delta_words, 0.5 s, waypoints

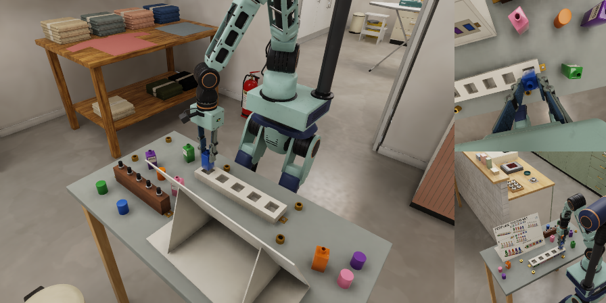R -55 601 826, 0 100 0, -77 0 64, 32. Base. Camera 701, 1 58 81, 100 -2 0

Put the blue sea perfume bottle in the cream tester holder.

R down 7 tipaway 0 close 10 B499500500
